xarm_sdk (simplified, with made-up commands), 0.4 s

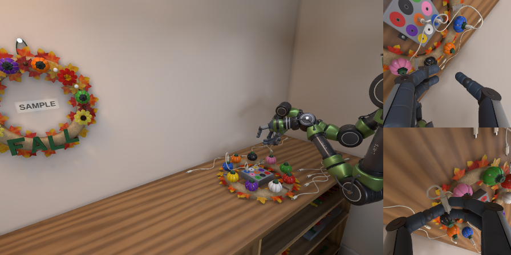R 627 49 119, -16 31 -94, -85 43 29, 5, tips 0 -12 127, 12 10 130, -12 11 130. L 581 203 215, 64 20 -74, 55 56 63, 30, tips 0 24 146, 12 -23 147, -12 -23 147. Base. Camera -93 1071 630, 81 -49 -31, -53 -85 -3
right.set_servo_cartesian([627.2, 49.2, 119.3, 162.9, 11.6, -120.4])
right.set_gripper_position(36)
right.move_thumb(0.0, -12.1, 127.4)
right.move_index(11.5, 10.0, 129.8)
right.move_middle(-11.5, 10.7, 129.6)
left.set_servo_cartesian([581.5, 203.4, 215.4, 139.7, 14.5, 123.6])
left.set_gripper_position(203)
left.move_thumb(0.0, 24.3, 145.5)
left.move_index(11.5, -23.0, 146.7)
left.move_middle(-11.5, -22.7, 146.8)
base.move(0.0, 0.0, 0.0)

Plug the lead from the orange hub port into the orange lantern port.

right.set_servo_cartesian([656.5, 66.9, 146.9, 153.0, 11.6, -140.1])
right.set_gripper_position(0)
right.move_thumb(0.0, -3.3, 122.6)
right.move_index(11.5, 3.1, 126.2)
right.move_middle(-11.5, 3.7, 126.2)
left.set_servo_cartesian([594.8, 137.7, 200.1, 119.4, 12.5, 115.0])
left.set_gripper_position(202)
left.move_thumb(0.0, 24.5, 145.3)
left.move_index(11.5, -23.6, 146.9)
left.move_middle(-11.5, -22.6, 146.7)
base.move(0.1, -0.1, 0.0)
